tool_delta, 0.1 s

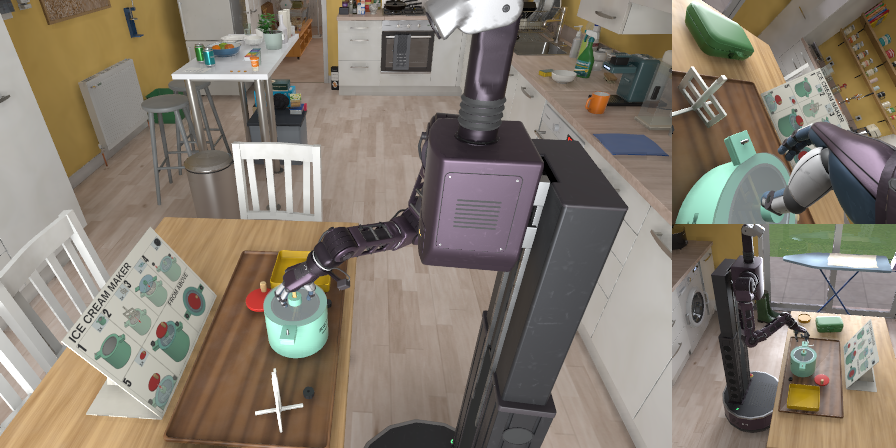R -111 749 782, -10 97 24, -96 -4 -27, 47, tips 12 9 105, 20 69 106, 6 69 105, -8 33 55, -18 33 50. Base. Camera 956, -1 56 83, 100 2 0

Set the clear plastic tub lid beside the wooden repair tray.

R450497501495490473501t500500500i500501500m500500500r500500500l500500500
